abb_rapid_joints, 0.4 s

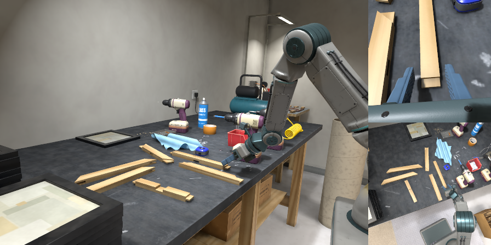R joints 1 34 -30 130 -43 -41 -146, 566 -196 39, 76 -9 -65, -10 -99 1, 44. Torso joints 555. Base. Camera 201 787 402, 50 -84 -20, -86 -52 3
MoveAbsJ [1.4,34.0,-30.5,129.6,-42.9,-40.8,-146.1], vmax, fine, tool0;
g_MoveTo 43.9;
Set_torso [555.0];
Set_base [0.0,0.0,0.0];

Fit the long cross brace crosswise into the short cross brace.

MoveAbsJ [8.8,31.0,-18.7,114.9,-78.7,-19.2,-111.0], vmax, fine, tool0;
g_MoveTo 49.2;
